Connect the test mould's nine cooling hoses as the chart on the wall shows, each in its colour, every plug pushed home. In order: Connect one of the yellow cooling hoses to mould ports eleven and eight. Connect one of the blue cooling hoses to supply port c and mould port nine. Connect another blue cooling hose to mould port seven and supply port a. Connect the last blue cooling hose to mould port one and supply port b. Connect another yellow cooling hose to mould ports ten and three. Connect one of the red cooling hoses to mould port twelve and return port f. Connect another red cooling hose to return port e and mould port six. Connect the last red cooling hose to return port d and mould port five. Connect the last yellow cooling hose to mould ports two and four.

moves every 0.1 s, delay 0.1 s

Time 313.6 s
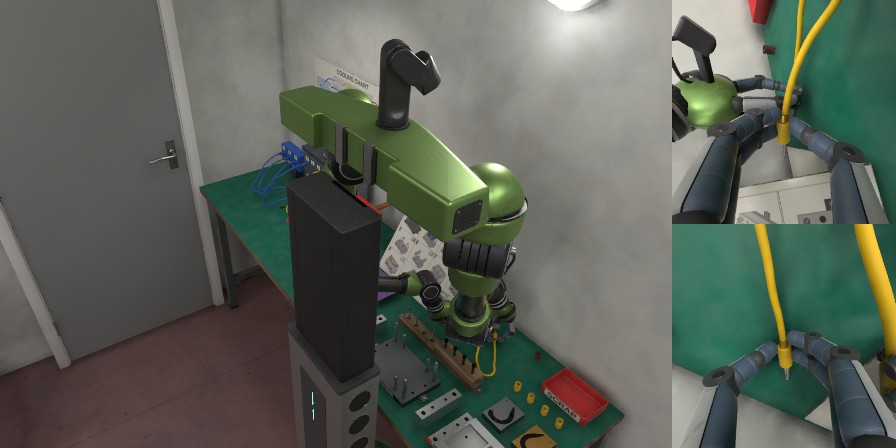C535 R633830553500600498405501532012t500484645i512511647m488515647e585743485 L614817556589545497455589505008t500513644i512489646m488487647e492748541

Rt500522491i500488494m500484494
Rt500523489i500483492m500481492
hold
hold
R500489499 L499488499
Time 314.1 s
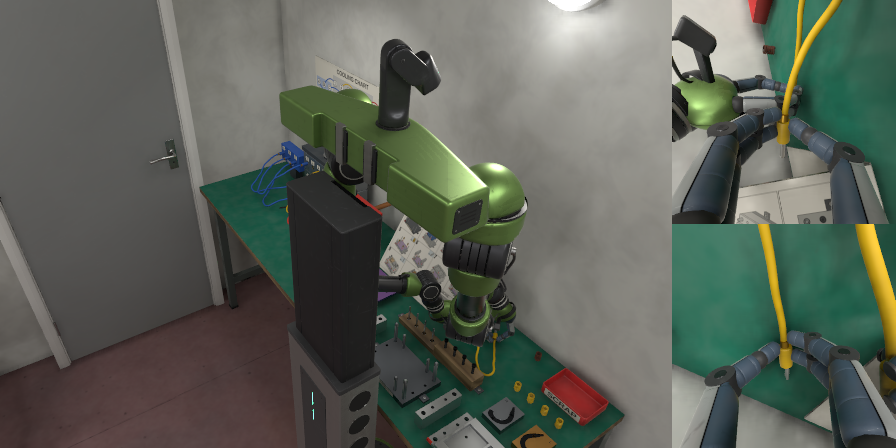C535 R633830553500600498405501532008t500488645i512511647m488514647e585743485 L614817556589545497455589505008t500513644i512489646m488487647e492748541

R500478499501500501500 L499475500
R500460498 L499456500501500500500
R500446497501501501500 L499442501
R500434497501501500500 L500431501
R500428496501502500500 L499426501501500501500
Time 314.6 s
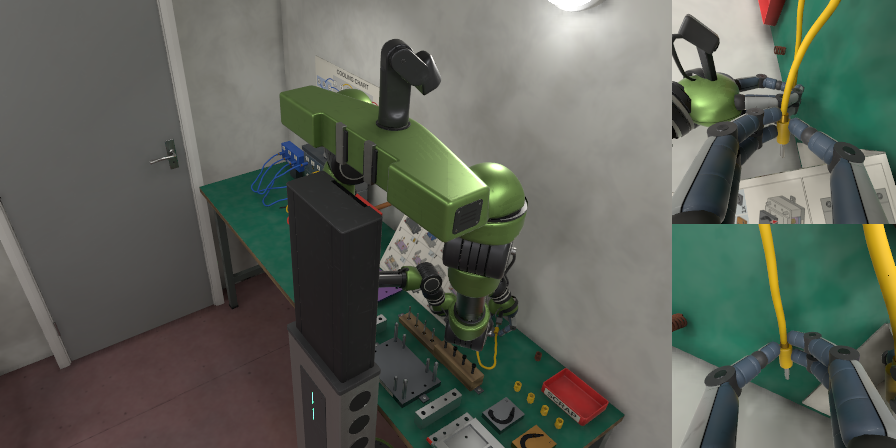C535 R633821552499600499405500532008t500488645i512511647m488514647e584745481 L614807557589546498455589506008t500513644i512489646m488487647e489748540

R500424496502502500500 L499424502
R500423495 L499423502502501501500
R500423495 L500423502
R500422496501501501500 L500423502
R501422496501502501500 L499423502502500500500
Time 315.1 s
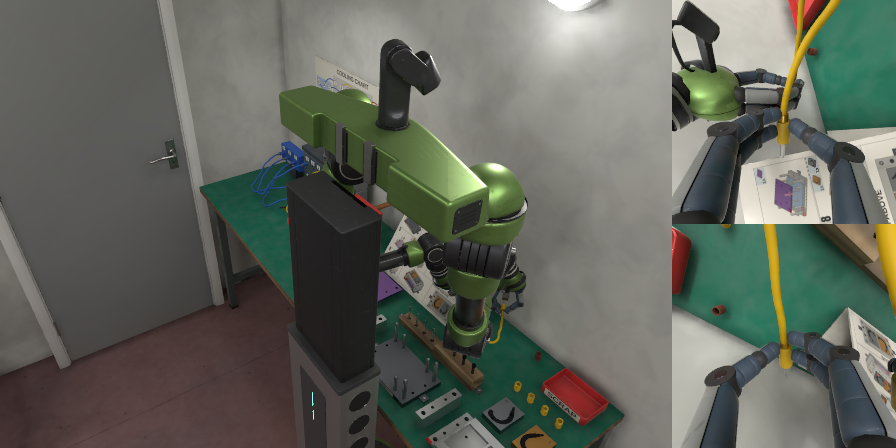C535 R634793551500600501406499534008t500488645i512511647m488514647e582746478 L614779558588547498453588507008t500513644i512489646m488487647e488748540

R501422496502502501500 L499423503503501500500
R500423495502501500500 L499424505508502502500
R500423495504500498500 L498427509515504503500
R500424492510500494500 L498440514524506505500
R500427488517503490500 L497455518531508506500
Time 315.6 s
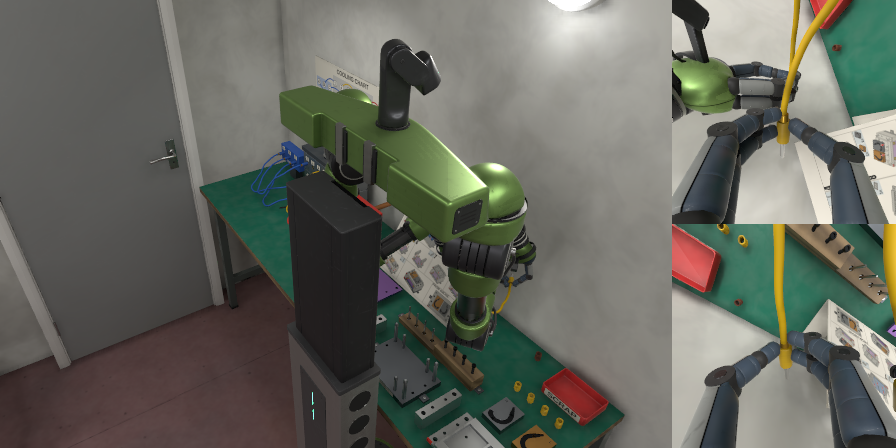C535 R634764550500600504406498535008t500488645i512511647m488514647e585744483 L613751560588548499452587514008t500513644i512489646m488487647e499750542

R501440483524510490500 L496471520536509507500
R501456479528517492500 L496480520539509507500
R501472477530523495500 L495485519539509507500
R502483476530527497500 L496488519537508507500
R502489477529529498500 L497490516530507506500
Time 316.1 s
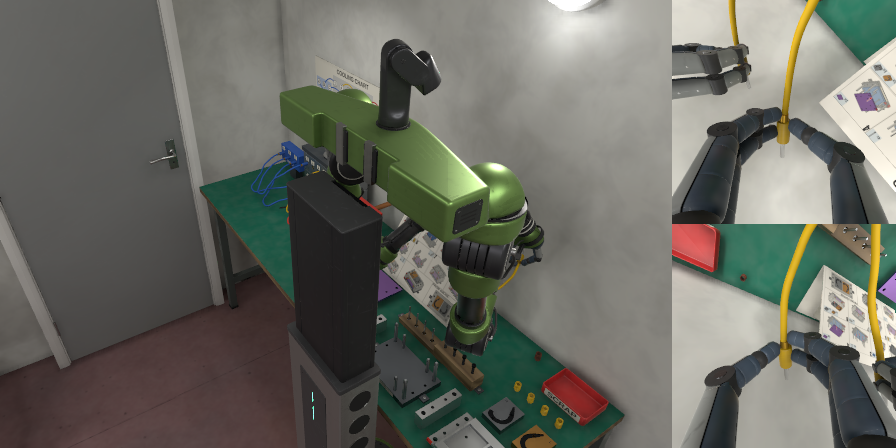C535 R635743546511595528410498544008t500488645i512511647m488514647e584746478 L612739567584553511450570551008t500513644i512489646m488487647e507750544

R502491478528529499500 L498493512523505504500
R502492478529529498500 L498495507514503502500
R502493478529528496500 L498498503508502501500
R501493478529526494500
R501493480528524493500
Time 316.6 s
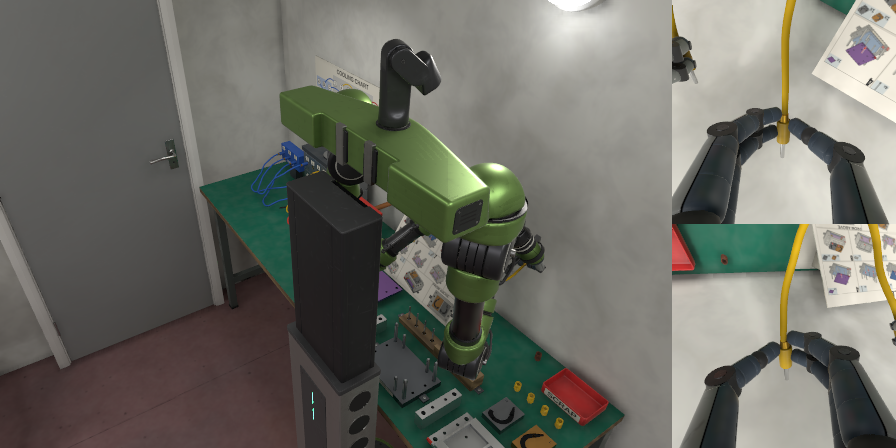C535 R637738538532576556434475571008t500488645i512511647m488514647e577750463 L611736572582553522451545575008t500513644i512489646m488487647e505750545

R500494483524519493500
R500496487519515494500
hold
R500498496506505498500
hold
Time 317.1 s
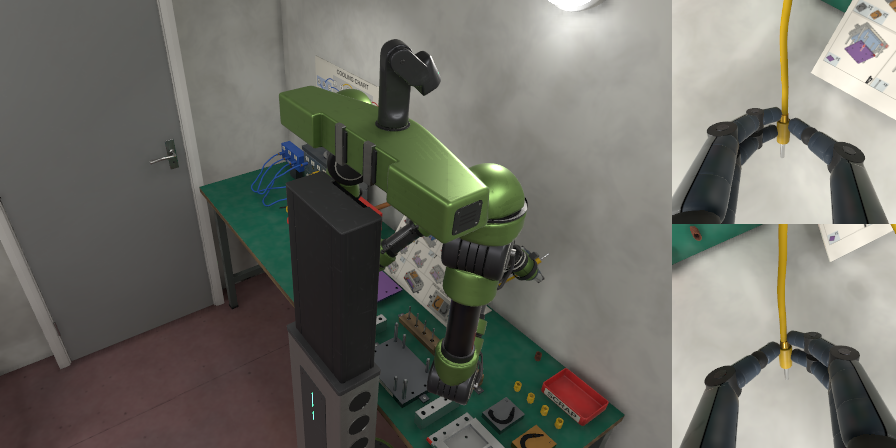C535 R638736532553554565450458576008t500488645i512511647m488514647e569750448 L611736572582552522451544576008t500513644i512489646m488487647e505750545

R499499499 L499499500
hold
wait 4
L498499500
hold
R498499499
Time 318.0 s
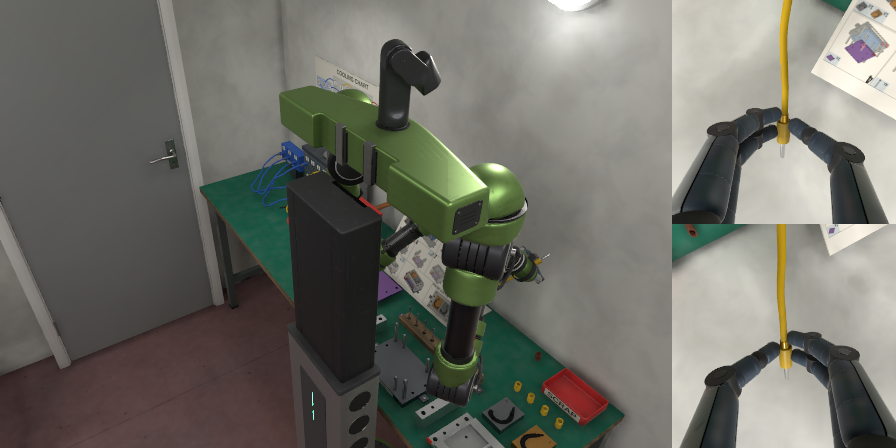C535 R638736532554553565451456576008t500488645i512511647m488514647e568750447 L611735572582552522451544576008t500513644i512489646m488487647e505750544

hold
hold
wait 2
B500501500
B499504500
B498509500
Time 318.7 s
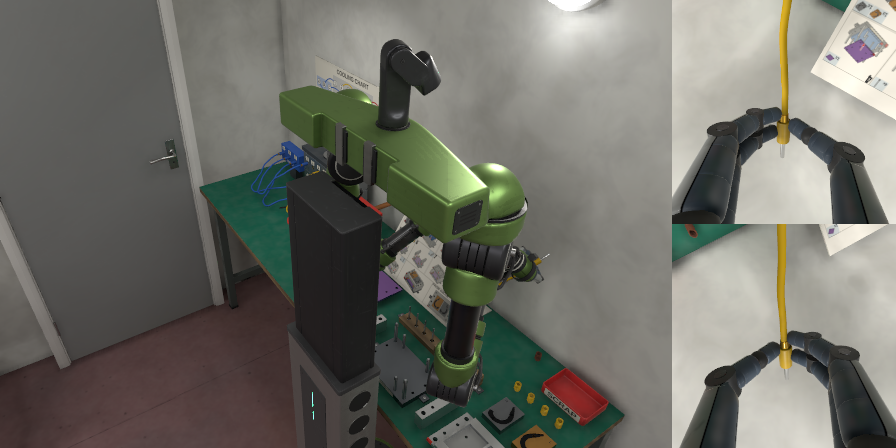C535 R637736532554553565451456576008t500488645i512511647m488514647e568750447 L611735573582552522451544576008t500513644i512489646m488487647e505750545

B497514500
B496519500
B495524500
B494529500
B493534500
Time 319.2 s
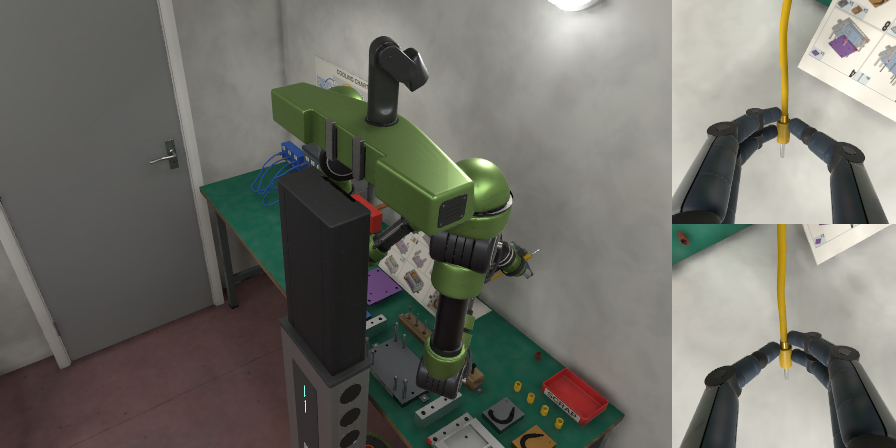C535 R631736538554553565451456576008t500488645i512511647m488514647e563750452 L605735579582552523451544576008t500513644i512489646m488487647e499750550

B492538499
B491542499
B490546500
B489550500
B488554500
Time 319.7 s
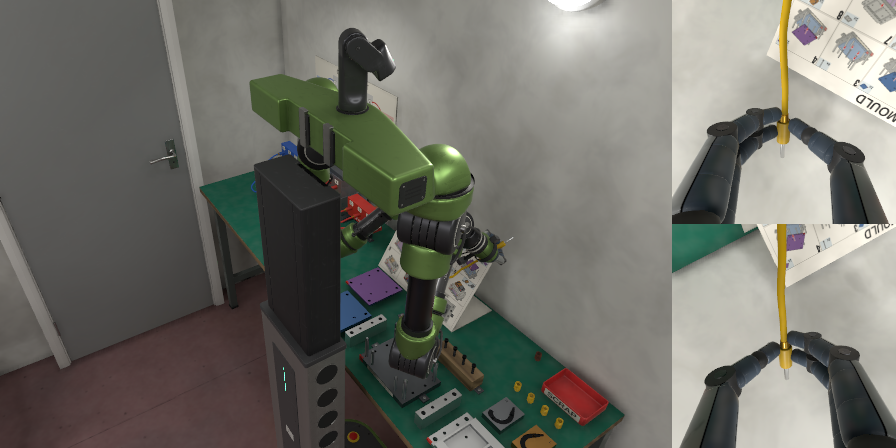C535 R616736553554553565452456576008t500488645i512511647m488514647e548750467 L590735594582553522451544576008t500513644i512489646m488487647e485750565

B488557499
B487561500
B487564500
B486566500
B486568499
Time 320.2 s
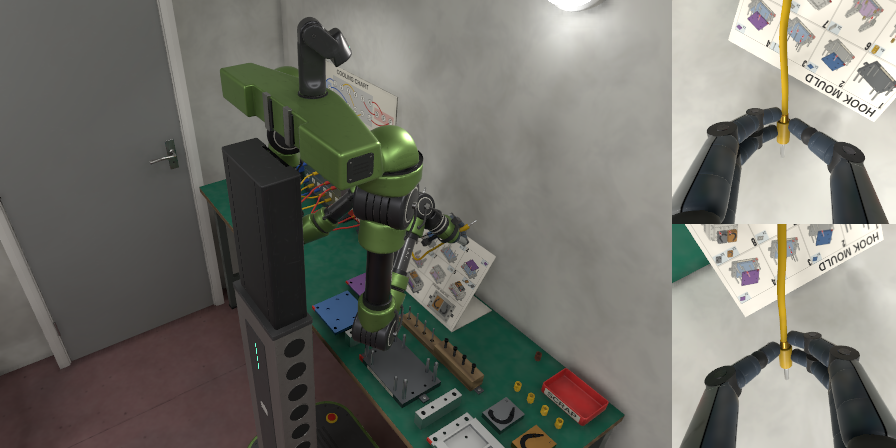C535 R594736576555553565452456576008t500488645i512511647m488514647e527750488 L567735616582552522452544576008t500513644i512489646m488487647e463750586

B485570499
B484573499
B484574500
B484575500
B484576500
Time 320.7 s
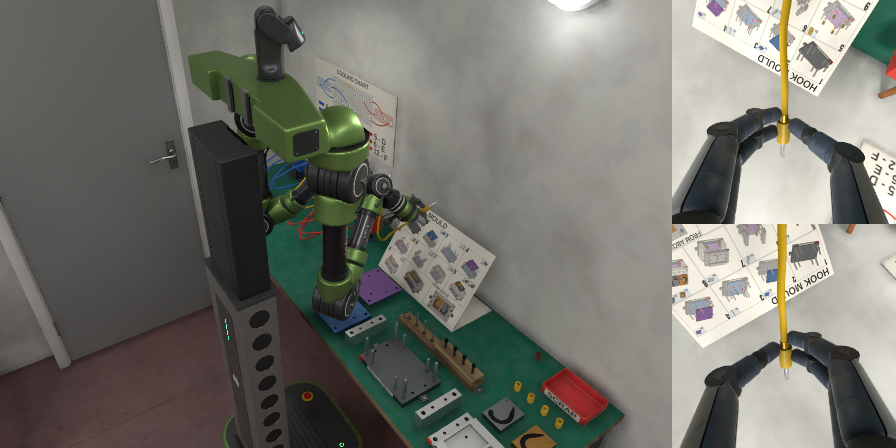C535 R567735602555553565452456576008t500488645i512511647m488514647e500750515 L541735643582552522452544576008t500513644i512489646m488487647e437750613

B484577499
B484577499
B484576499
B483575500
B484575500
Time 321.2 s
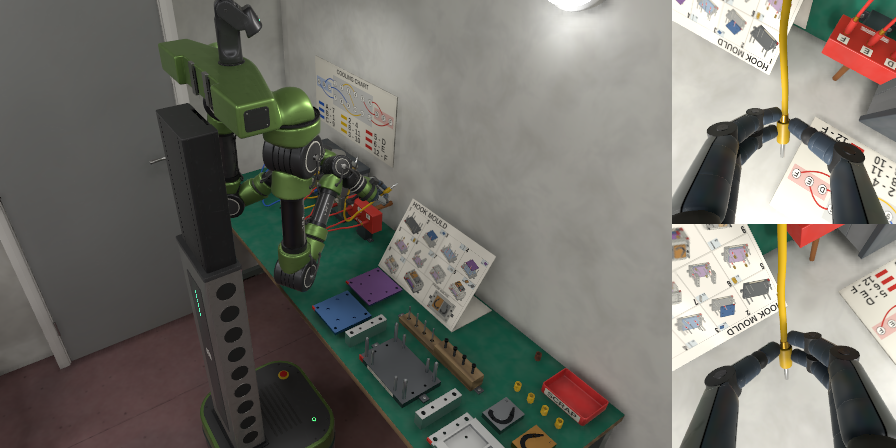C535 R542736628555553565452456576008t500488645i512511647m488514647e472750543 L516735669582552522452544576008t500513644i512489646m488487647e409750641

B484574500
B485573499
B485571499
B485569499
B486566500
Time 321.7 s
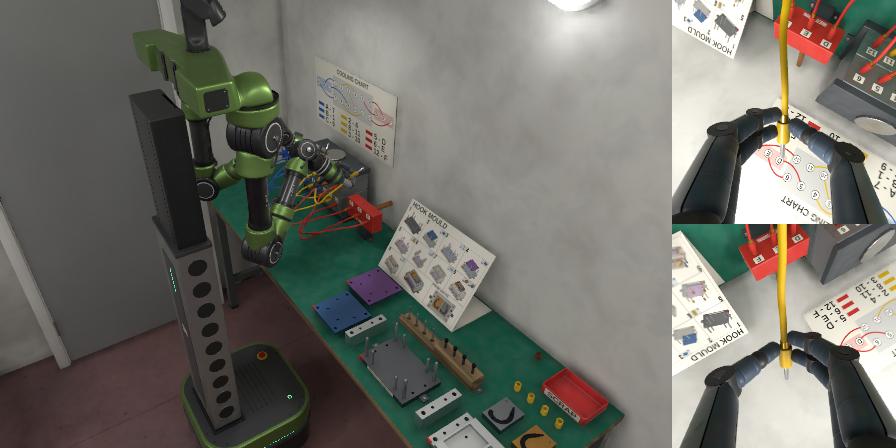C535 R512735658555553565452456576008t500488645i512511647m488514647e445750571 L486735699582552522452544576008t500513644i512489646m488487647e383750669

B486563500
B487560500
B488557499
B489554499
B489551500
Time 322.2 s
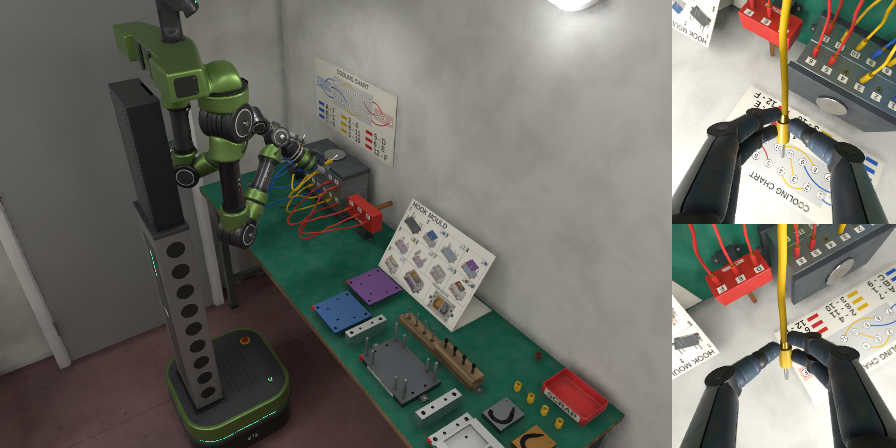C535 R490735680555553565452456576008t500488645i512511647m488514647e422750594 L464735721582552522452544576008t500513644i512489646m488487647e360750692

B490547500
B491542500
B492538500
B493533500
B494529499
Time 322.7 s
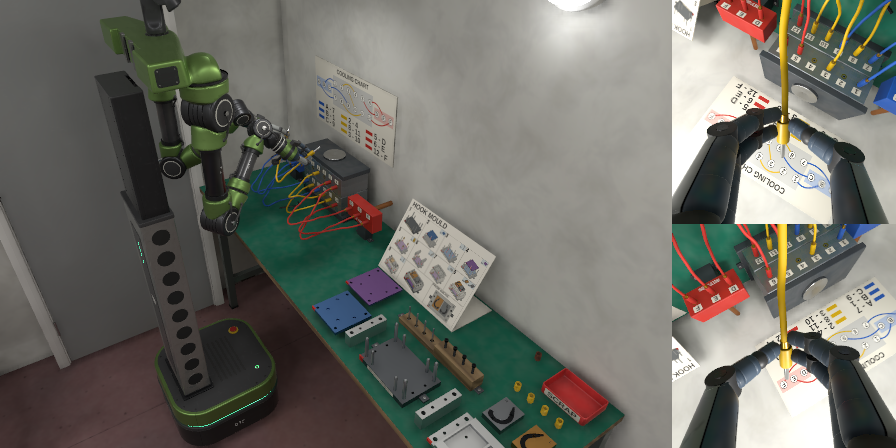C535 R474735697555553565452456576008t500488645i512511647m488514647e405750611 L448735738582552522452544576008t500513644i512489646m488487647e343750709

B495524499
B496519500
B497514500
B498510500
hold
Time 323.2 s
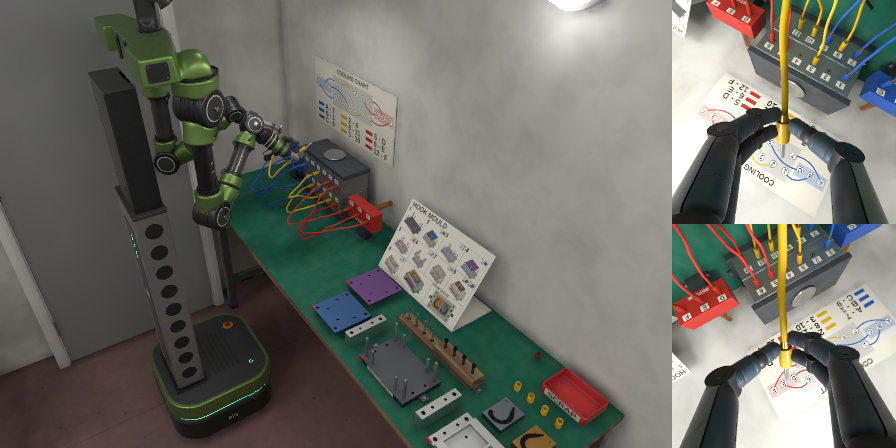C535 R466735704555553565452457576008t500488645i512511647m488514647e397750619 L440735746582552521452544576008t500513644i512489646m488487647e335750718

hold
hold
hold
hold
hold
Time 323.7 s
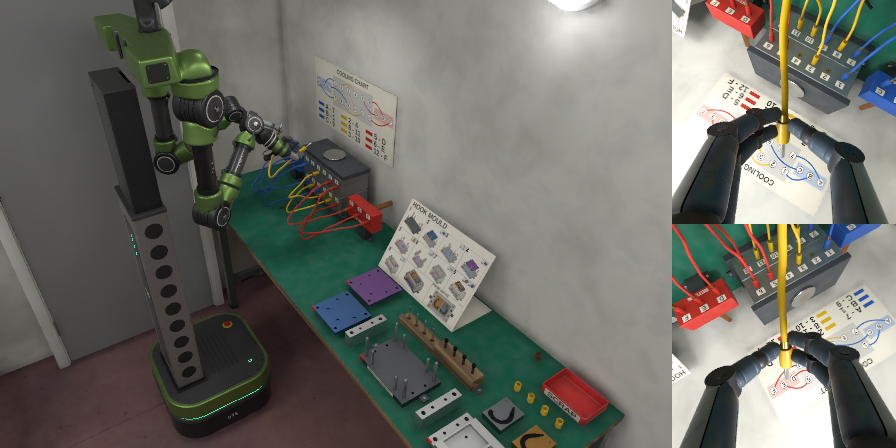C535 R467736704555553565452456576008t500488645i512511647m488514647e396750620 L441735745582552521452544576008t500513644i512489646m488487647e334750719

hold
R500507503498498503500 L501509504500501505500
R503515507496496507500 L506521507499503511500
R507527512493493512500 L511537513498505519500
R511537516491490516500 L516550517498506525500
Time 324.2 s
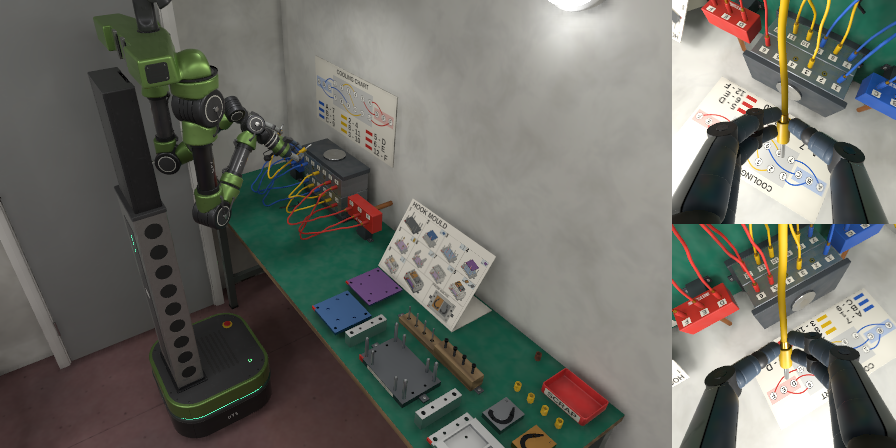C535 R467738706552556565452456576008t500488645i512511647m488514647e397750621 L441739747580557520451541577008t500513644i512489646m488487647e335750719

R513545520489488520500 L518559522498507530500
R514550523488487522500 L520564524498508533500
R514553524487486523500 L520566524497508534500
R514554524487486523500 L520566524497508534500
R514554523487486524500 L519566524497508534500
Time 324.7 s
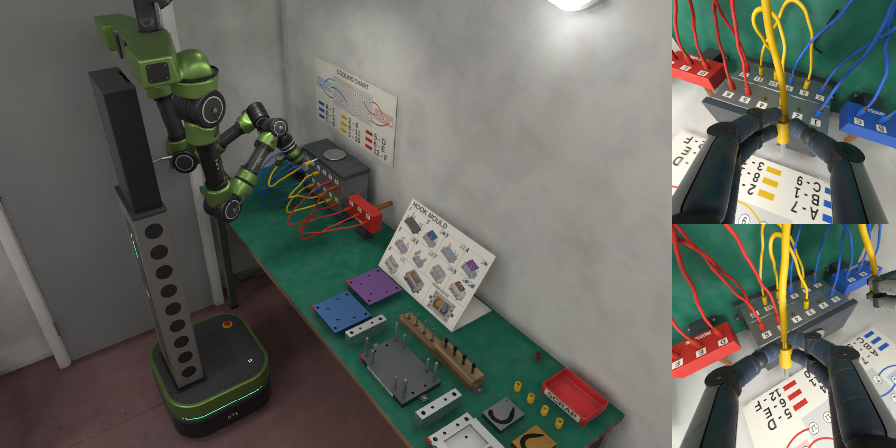C535 R471757714524575561452455575008t500488645i512511647m488514647e403750632 L448762755553584511446523581008t500513644i512489646m488487647e350750721

R514553523487486524500 L519566524497508534500
R513549522488487522500 L520563523498508532500
R512544520490488520500 L521557523498507529500
R509535516492491516500 L521541520499505521500
R506526511494493512500 L520524517499503512500
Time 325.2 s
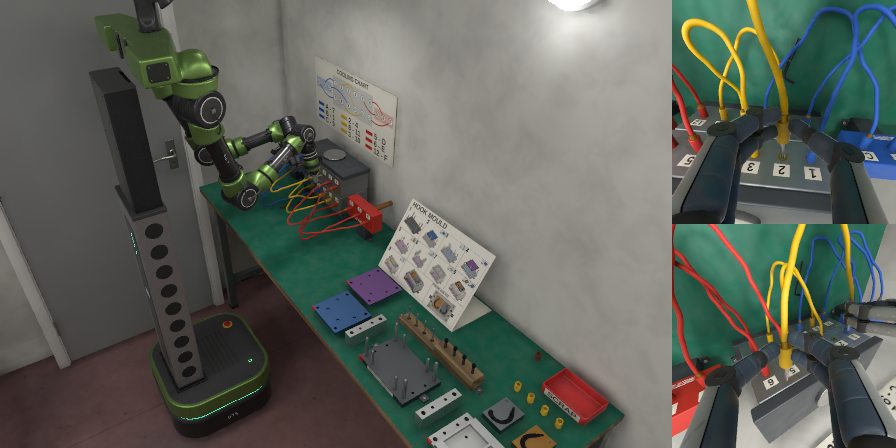C535 R476776723491587549453453574008t500488645i512511647m488514647e416747646 L456787764514599504449503586008t500513644i512489646m488487647e371745726

R503516507 L514510511
hold
hold
hold
L500499500
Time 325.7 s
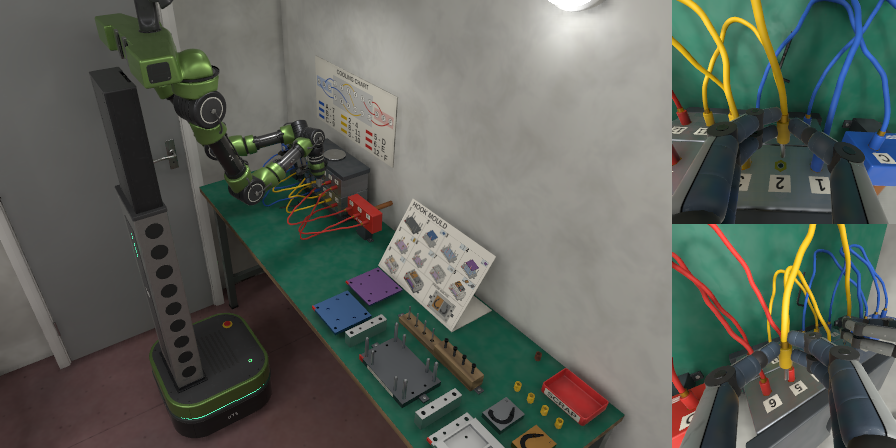C535 R477782725481587545453452574008t500488645i512512647m488514647e422744651 L460792768507600503450500587008t500513644i512489646m488487647e381740729

hold
hold
hold
hold
R499498499 L499499499
hold
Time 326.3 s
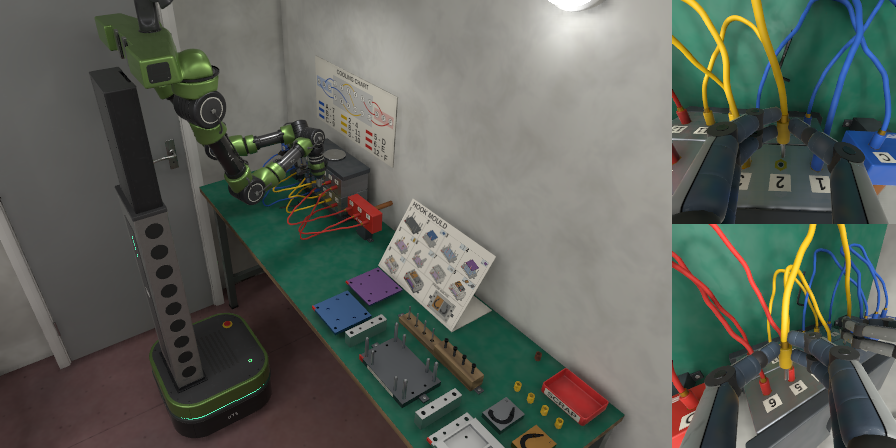C535 R477782725481587545453452574008t500488645i512512647m488514647e422744651 L460792768507600504450500587008t500513644i512489646m488487647e381740729

hold
L500499500
hold
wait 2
L503499502499502502500
L507498505499502503500
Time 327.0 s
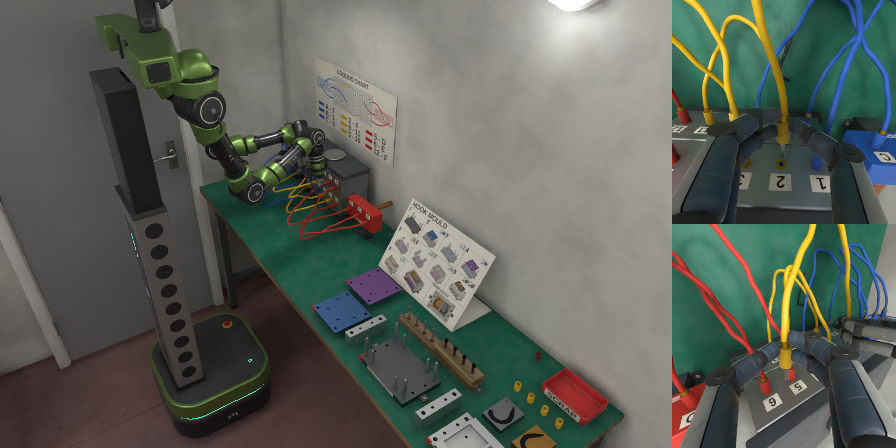C535 R477782725481587545453452574008t500488645i512512647m488514647e422744651 L461792768507600504450500587008t500513644i512489646m488487647e381740729

L510498506499502503500
L510499507
L509499506499501501500
L508499505
R499499499
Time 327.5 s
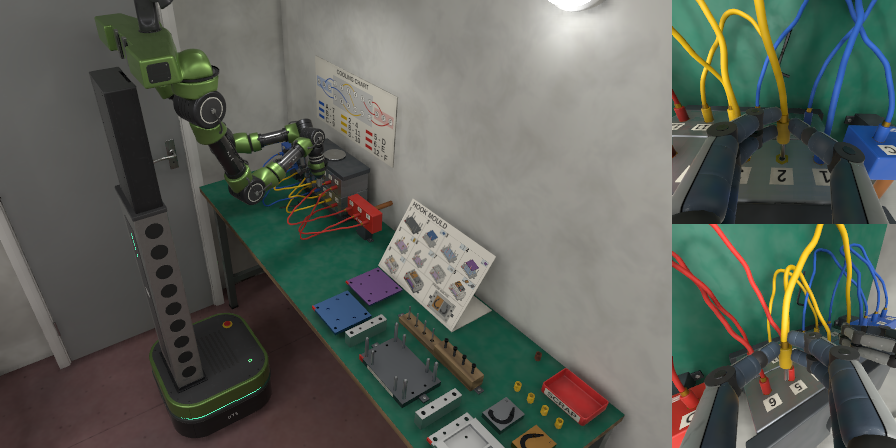C535 R477782725481587545453452574008t500488645i512512647m488514647e422744651 L464791770504600502452500587008t500513644i512489646m488487647e386737731

hold
L500499501
hold
hold
hold
L503499501
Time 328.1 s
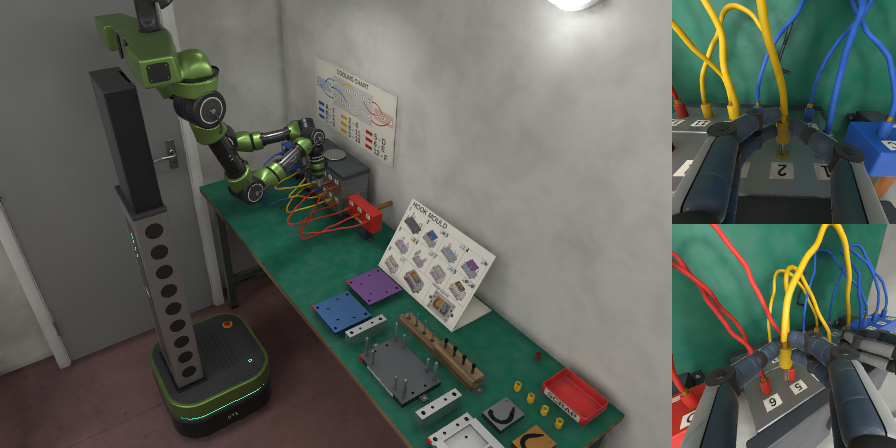C535 R477782725481587545453452574008t500488645i512512647m488514647e422744651 L465791771504600502452500588008t500513644i512489646m488487647e388736732

L506499503501500500500
L508499505
L508499505
hold
L505499503500500500500
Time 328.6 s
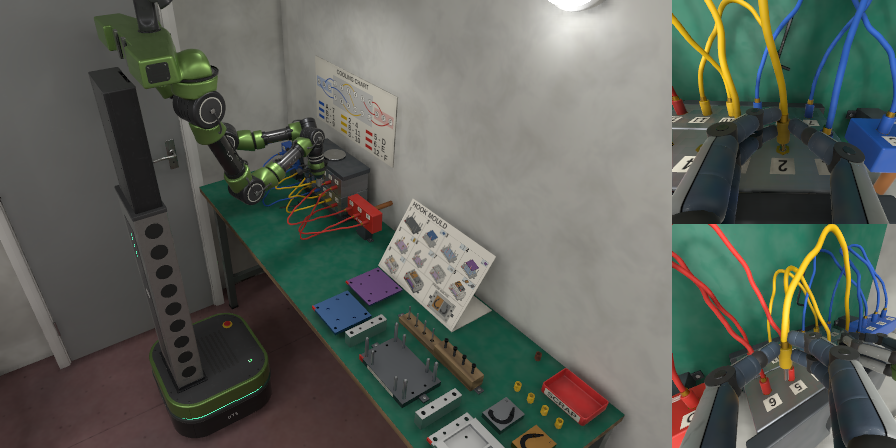C535 R477782725482587545453452574008t500488645i512512647m488514647e422744651 L467791772503600502452500588008t500513644i512489646m488487647e390735732

L502500502
hold
hold
L504499503t500476487i500519491m500523489
L507499505t500469481i500525487m500529485
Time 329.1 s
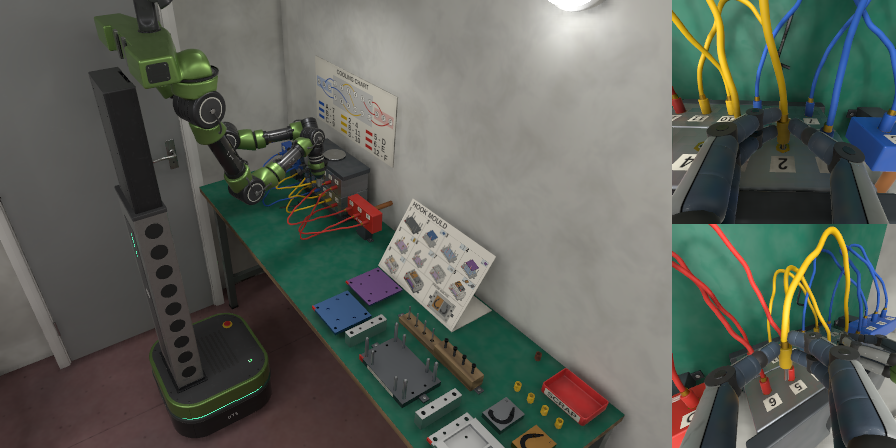C535 R477782725481587545453452574008t500488645i512512647m488514647e422744651 L468791772503600502452500588008t500513644i512489646m488487647e391734733

L510499506t500469480i500526487m500530484
L512499508t500469480
L513498508t500469481
L514498509i500526486
L512499508
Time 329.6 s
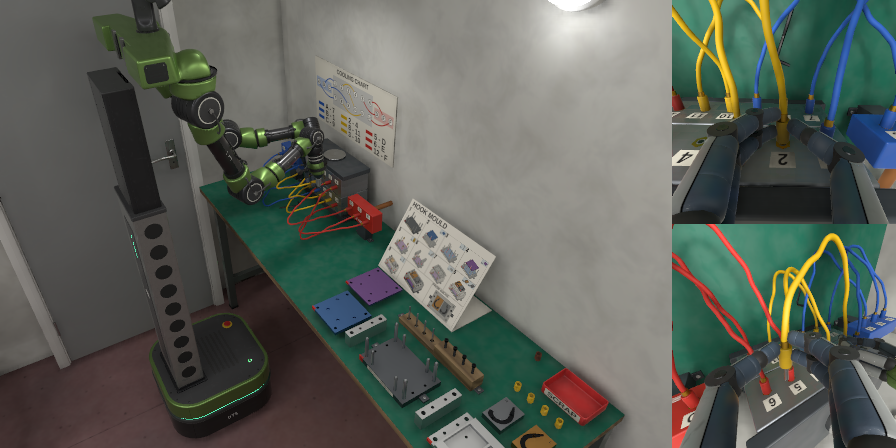C535 R477782725482587545453452574008t500488645i512512647m488514647e422744651 L470791774503600502452500588007t500511643i512489646m488487647e394732734

hold
hold
L508498505
hold
hold
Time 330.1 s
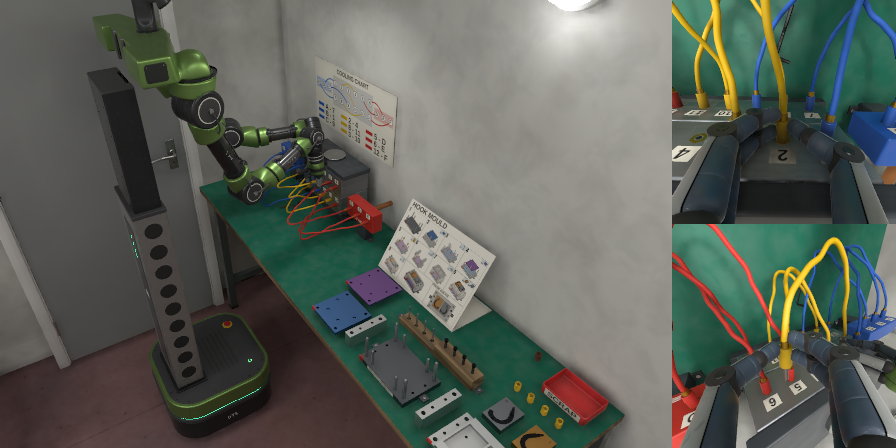C535 R477782725482587545453452574008t500488645i512512647m488514647e422744651 L470792774502600501452500588007t500511643i512488646m488487647e395731735

hold
L505499503
L502499501
L499499499
L497499498
L496499498
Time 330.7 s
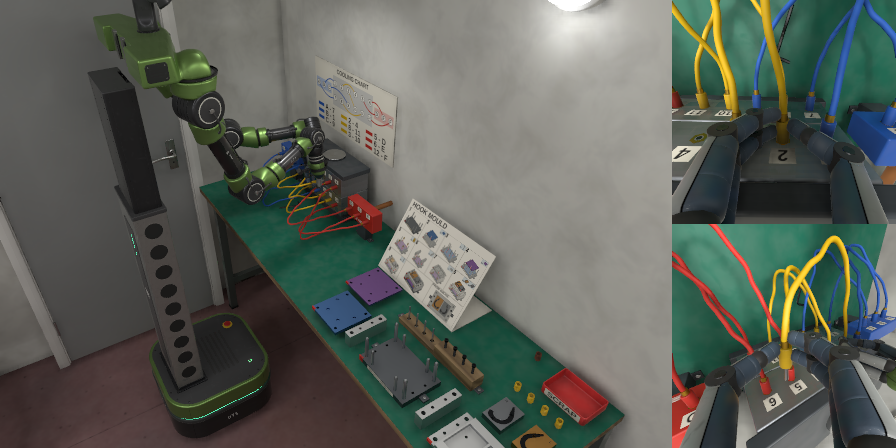C535 R477782725481587545453452574008t500488645i512512647m488514647e422744651 L470791774503600502452500588007t500512643i512489646m488487647e395731734

hold
hold
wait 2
Lt500473484i500523488m500527486
Lt500487494i500510495m500513493
Lt500505501i500495500m500497498
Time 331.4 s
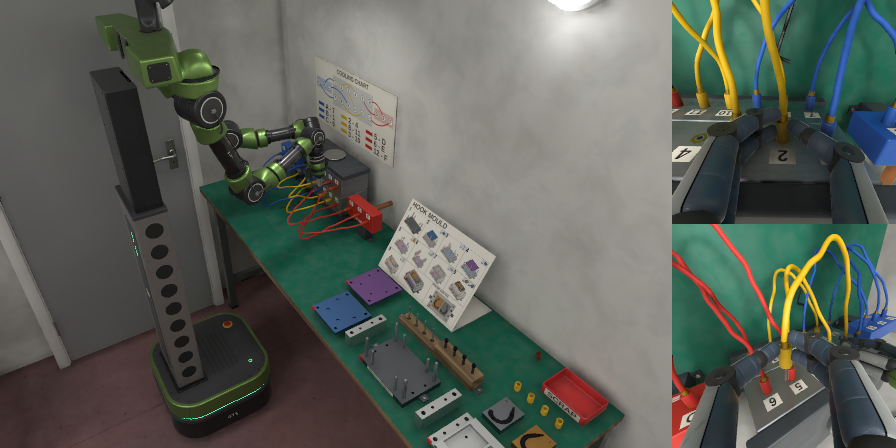C535 R477782725481587545453452574008t500488645i512512647m488514647e422744651 L470791774504600502452500588007t500512643i512488646m488487647e393733734

Lt500511502i500490500m500491499
Lt500512503i500489501m500491500
L499500499t500510502i500492501
Lt500503500i500497500m500497500
hold
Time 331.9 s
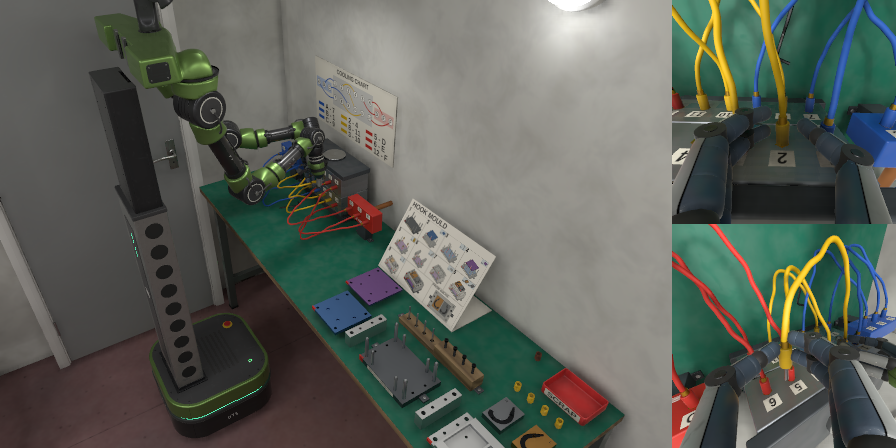C535 R477782725481587545453452574008t500488645i512512647m488514647e422744651 L469791774503600502452500588029t500524646i512478647m488478647e393733734

hold
Lm500501500
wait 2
L496494498
L493487496
L484479495498499498500
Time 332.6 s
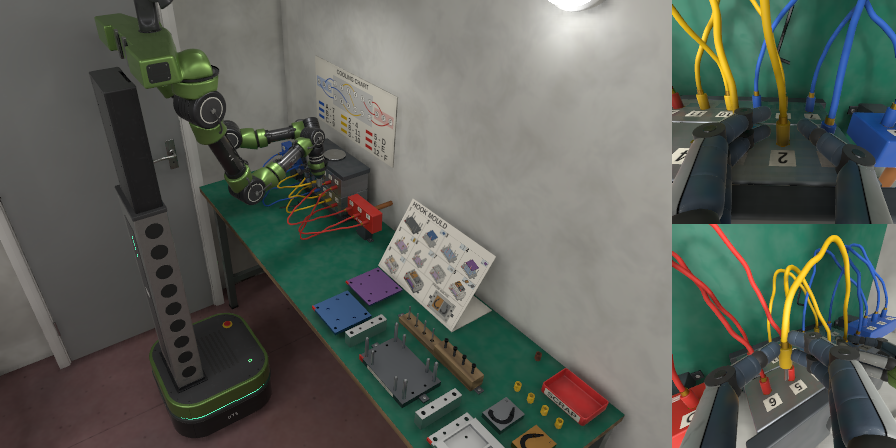C535 R477782725481587545453452574008t500488645i512512647m488514647e422744651 L470791774503600502452500588028t500523645i512478646m488478646e393733734

L473474496494499495500
L460476502487498491500
L449483510480497487500
R496499506497499498500 L444490516475496484500
R493499516493499494500 L444495518474496483500
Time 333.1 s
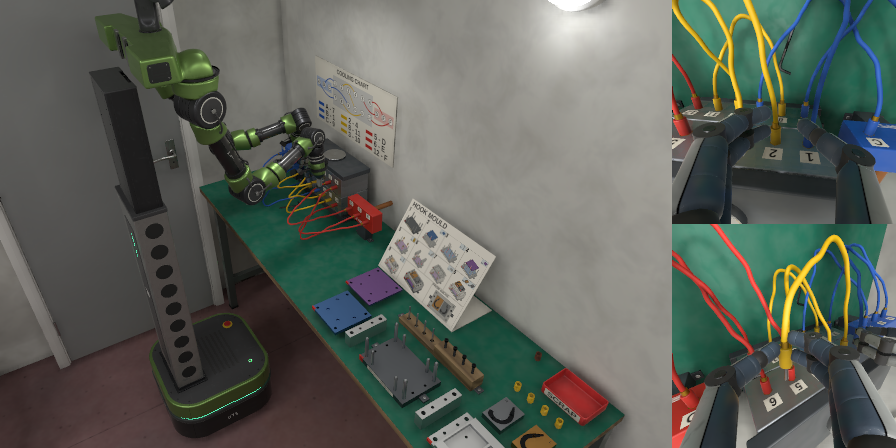C535 R477782725481587545453452574008t500488645i512512647m488514647e422744651 L460784773511599492451512586028t500523645i512478646m488478646e382739734

R488500531486499489500 L452497516477496484500
R482502545480498484500 L462498513482497487500
R480510550476498480500 L474498509488498491500
R481523545474498478500 L485498505493499495500
R489529534478498480500
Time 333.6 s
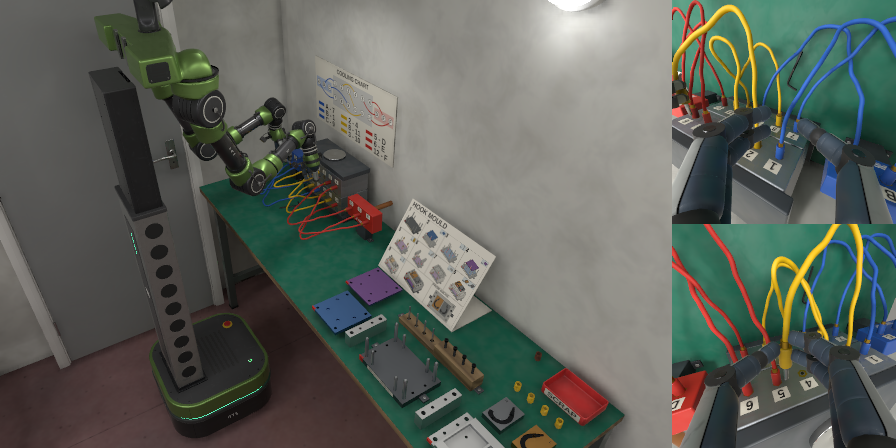C535 R474783736493596528447472580008t500488645i512512647m488514647e422740662 L443782779530589466452545576028t500523645i512478646m488478646e365745736

R499525524484498485500 L497499499
R506515515
hold
hold
R501500499500500499500
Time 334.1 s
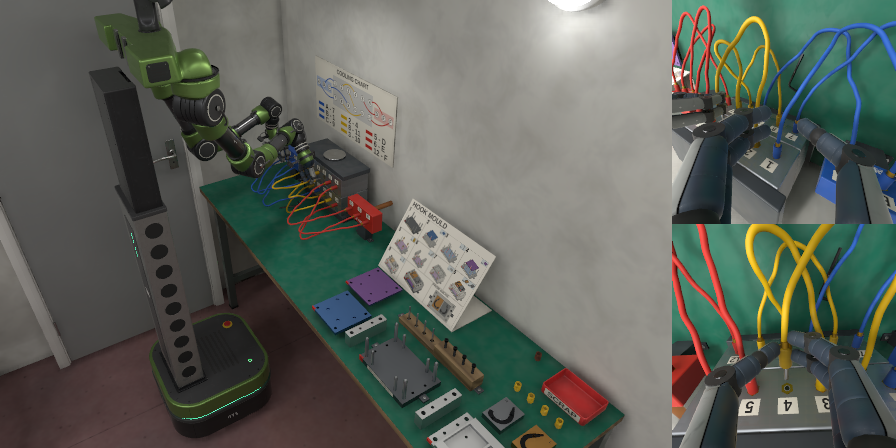C535 R473792746511599508443500582008t500488645i512512647m488514647e421732676 L442782779532587464453548574028t500523645i512478646m488478646e364745737

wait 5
L500499498
hold
hold
R503499500500501501500
R506499502500502501500
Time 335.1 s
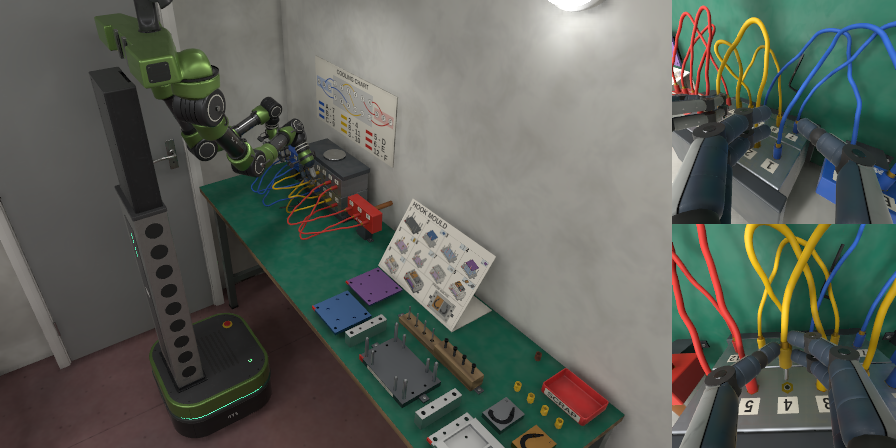C535 R473792746512599508443501582008t500488645i512512647m488514647e421732677 L442782779532588464453548574028t500523645i512478646m488478646e364745737

R509499504
R509499505500502501500
R509499505
R508499504
R508498504
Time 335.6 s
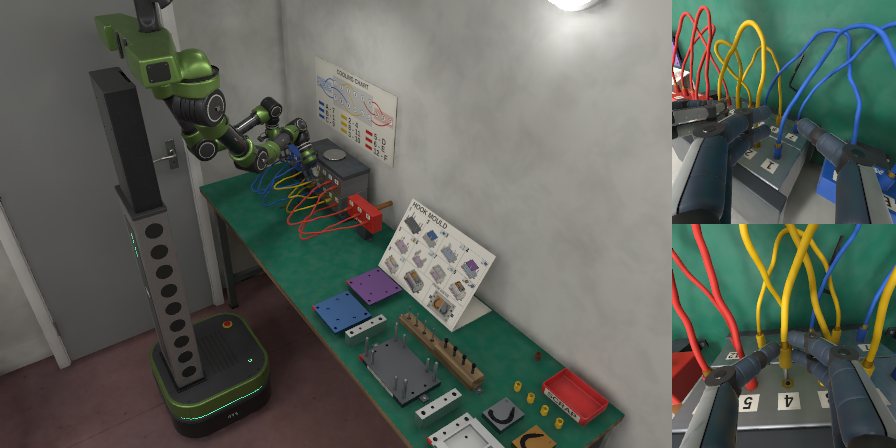C535 R476792748511599507444500583008t500488645i512512647m488514647e424729680 L442782779532588464453548574028t500523645i512478646m488478646e364745737

R507499503
hold
R503499500
hold
hold
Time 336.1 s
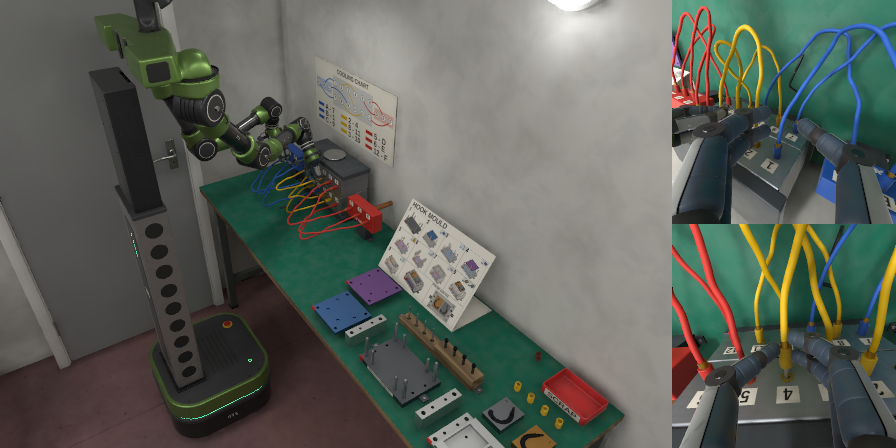C535 R478792749511599507445500583008t500488645i512512647m488514647e426727682 L442782779532588464453548574028t500523645i512478646m488478646e364745736

hold
hold
R503500500500501500500
R505500501
R508499503
R509499503
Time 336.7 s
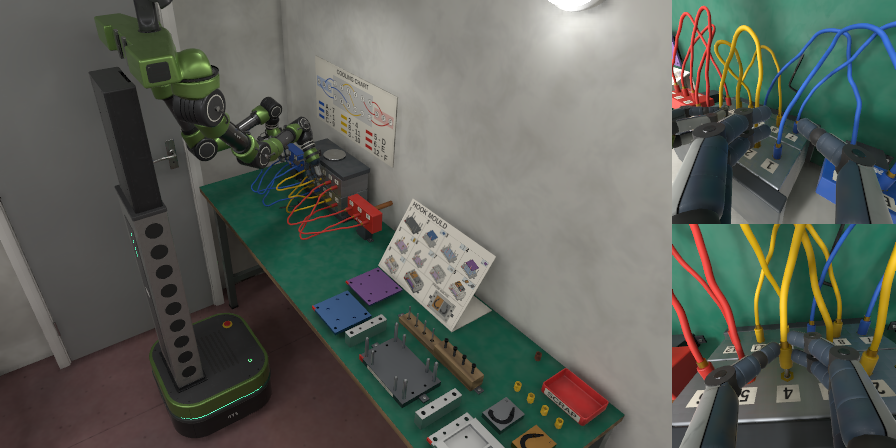C535 R479792750511599507445500583008t500488645i512511647m488514647e426726683 L442782779532588464453548574028t500523645i512478646m488478646e364745736

hold
hold
hold
R503499500
hold
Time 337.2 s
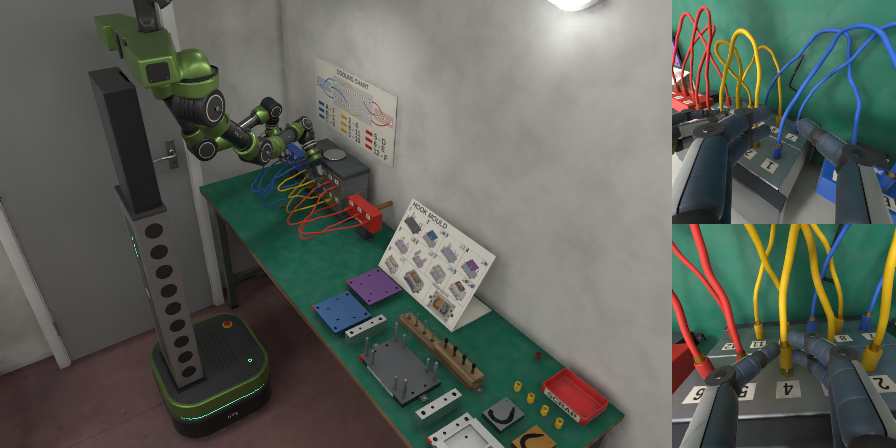C535 R481792750511599507445500584008t500488644i512511647m488514647e427724684 L442782779532588464453548574028t500523645i512478646m488478646e364745737

hold
hold
R505499502t500524487i500480490m500478490
R508499503t500531481i500474486m500472486
R511499505t500532479i500473485m500472485
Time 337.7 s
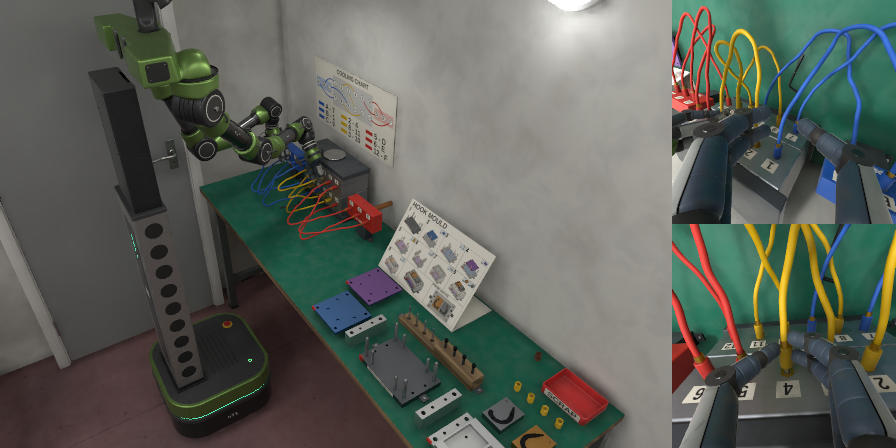C535 R481792751511599507445500584008t500488644i512511647m488514647e428724685 L441782779532587464453548574028t500523645i512478646m488478646e364745737

R513499506m500471485
R515499507
R515499508t500531480
R515499508
R510499505
